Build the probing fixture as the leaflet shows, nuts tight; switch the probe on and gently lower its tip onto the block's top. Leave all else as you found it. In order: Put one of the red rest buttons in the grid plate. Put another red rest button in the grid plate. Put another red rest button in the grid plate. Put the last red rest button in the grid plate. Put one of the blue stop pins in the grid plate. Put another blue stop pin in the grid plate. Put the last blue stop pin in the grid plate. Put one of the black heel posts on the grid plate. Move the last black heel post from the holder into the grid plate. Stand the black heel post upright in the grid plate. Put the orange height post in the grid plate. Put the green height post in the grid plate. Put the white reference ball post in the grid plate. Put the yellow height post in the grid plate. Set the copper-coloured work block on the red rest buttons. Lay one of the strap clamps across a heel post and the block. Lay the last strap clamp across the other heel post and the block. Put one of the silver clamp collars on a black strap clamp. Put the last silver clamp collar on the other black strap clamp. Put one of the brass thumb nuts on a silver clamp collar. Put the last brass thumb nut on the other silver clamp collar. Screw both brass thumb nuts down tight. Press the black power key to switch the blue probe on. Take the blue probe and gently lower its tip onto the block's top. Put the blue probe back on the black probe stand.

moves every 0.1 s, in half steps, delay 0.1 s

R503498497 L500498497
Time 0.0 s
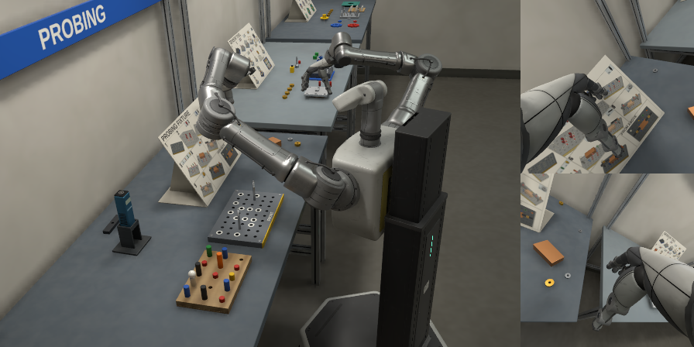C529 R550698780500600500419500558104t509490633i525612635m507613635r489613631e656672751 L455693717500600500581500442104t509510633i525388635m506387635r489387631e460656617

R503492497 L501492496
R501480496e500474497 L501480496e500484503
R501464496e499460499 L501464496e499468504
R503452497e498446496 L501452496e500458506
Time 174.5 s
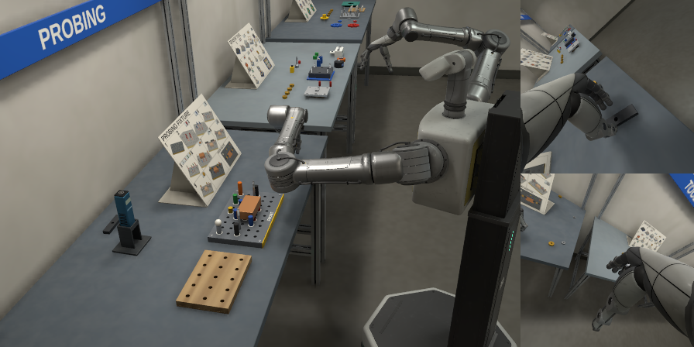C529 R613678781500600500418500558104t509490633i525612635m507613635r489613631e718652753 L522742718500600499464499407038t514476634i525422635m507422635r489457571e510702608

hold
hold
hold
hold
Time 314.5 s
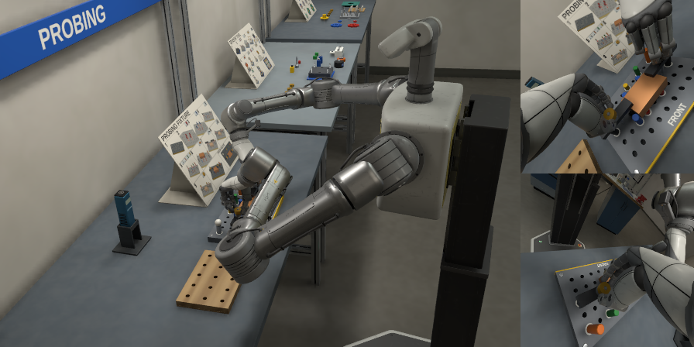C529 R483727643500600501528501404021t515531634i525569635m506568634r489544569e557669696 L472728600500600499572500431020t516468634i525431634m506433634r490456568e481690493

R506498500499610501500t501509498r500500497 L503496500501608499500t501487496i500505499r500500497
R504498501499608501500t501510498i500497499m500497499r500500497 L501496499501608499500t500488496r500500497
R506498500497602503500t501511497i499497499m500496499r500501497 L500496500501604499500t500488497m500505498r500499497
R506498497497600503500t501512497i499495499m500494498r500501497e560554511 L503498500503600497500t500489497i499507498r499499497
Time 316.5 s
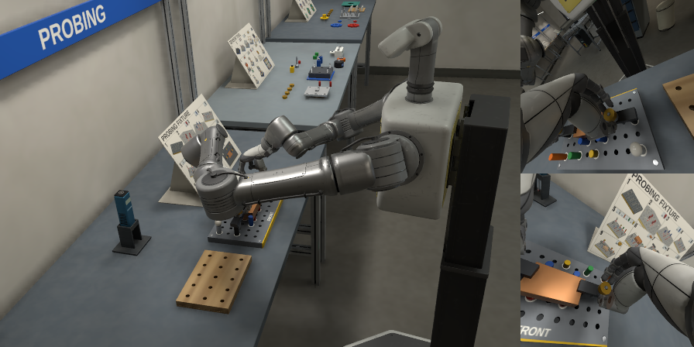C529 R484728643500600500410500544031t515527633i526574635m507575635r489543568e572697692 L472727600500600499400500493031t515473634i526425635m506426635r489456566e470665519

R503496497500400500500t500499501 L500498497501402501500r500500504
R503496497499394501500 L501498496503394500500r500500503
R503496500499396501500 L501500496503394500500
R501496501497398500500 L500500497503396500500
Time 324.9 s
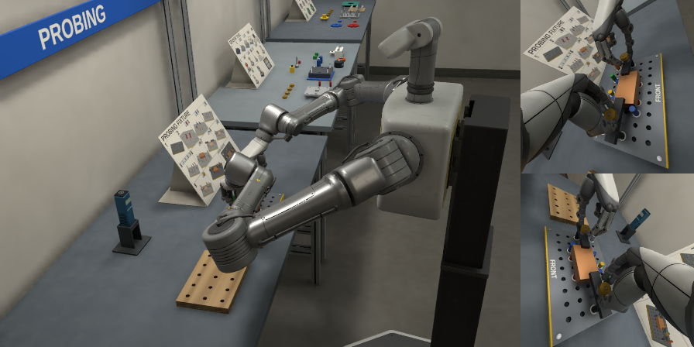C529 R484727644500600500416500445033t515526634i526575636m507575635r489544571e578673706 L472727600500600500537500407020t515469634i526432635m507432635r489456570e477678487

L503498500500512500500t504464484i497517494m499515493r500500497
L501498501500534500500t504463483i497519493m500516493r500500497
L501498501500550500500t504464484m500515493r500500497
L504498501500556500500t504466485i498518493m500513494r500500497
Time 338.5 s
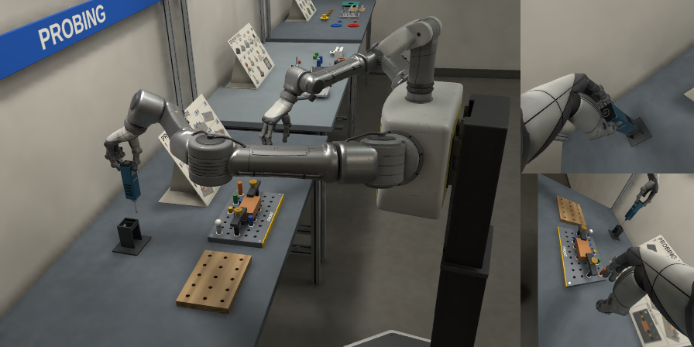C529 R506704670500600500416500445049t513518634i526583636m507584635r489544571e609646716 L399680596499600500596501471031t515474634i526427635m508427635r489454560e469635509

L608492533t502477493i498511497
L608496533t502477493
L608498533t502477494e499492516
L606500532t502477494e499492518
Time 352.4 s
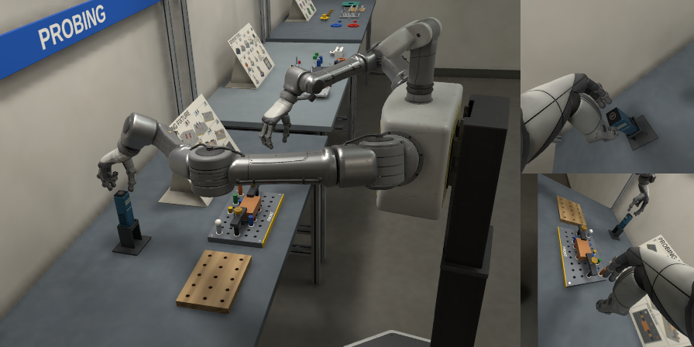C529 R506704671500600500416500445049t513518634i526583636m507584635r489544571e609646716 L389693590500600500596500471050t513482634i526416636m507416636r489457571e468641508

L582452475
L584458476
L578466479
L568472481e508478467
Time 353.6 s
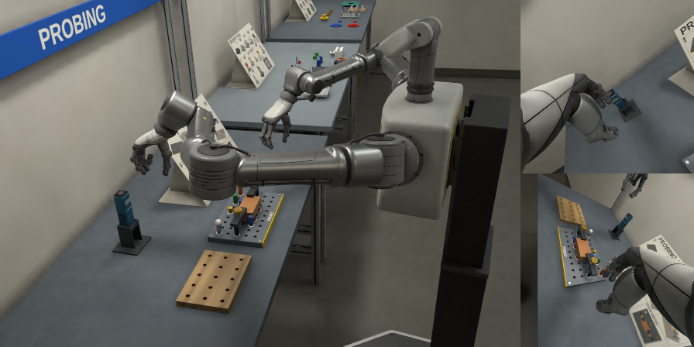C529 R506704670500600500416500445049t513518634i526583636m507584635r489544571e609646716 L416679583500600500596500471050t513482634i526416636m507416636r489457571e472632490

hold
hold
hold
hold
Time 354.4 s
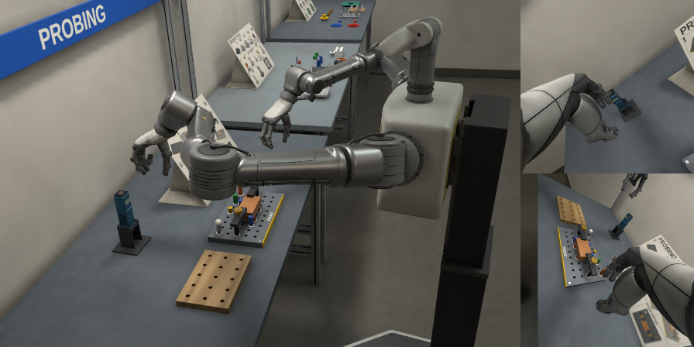C529 R506704670500600500416500446049t513518634i526583636m507584635r489544571e609646716 L416679583500600500596500471050t513482634i526416636m507416636r489457571e472632490

done
